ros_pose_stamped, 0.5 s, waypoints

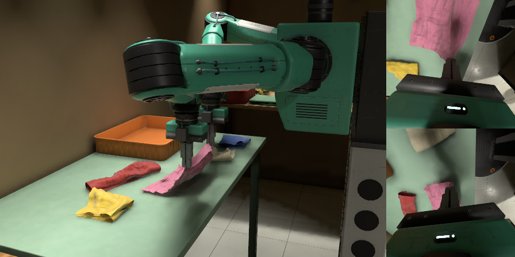R 379 25 115, 0 1 -100, -100 0 0, 2. L 377 240 113, 1 1 -100, -100 0 -1, 2. Base. Camera -22 1191 489, 36 -90 -26, -93 -37 -1
right_pose: {position: {x: 0.3787, y: 0.0253, z: 0.1150}, orientation: {x: -0.706, y: 0.708, z: 0.003, w: 0.002}}
right_gripper: {position: 0.0020}
left_pose: {position: {x: 0.3769, y: 0.2404, z: 0.1129}, orientation: {x: -0.707, y: 0.707, z: 0.000, w: 0.005}}
left_gripper: {position: 0.0020}
base: {forward: 0.0000, left: 0.0000, turn_left: 0.000}

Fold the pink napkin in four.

right_pose: {position: {x: 0.3786, y: 0.0250, z: 0.1264}, orientation: {x: -0.706, y: 0.708, z: 0.003, w: 0.002}}
right_gripper: {position: 0.0035}
left_pose: {position: {x: 0.3774, y: 0.2407, z: 0.1235}, orientation: {x: -0.707, y: 0.707, z: 0.000, w: 0.005}}
left_gripper: {position: 0.0034}
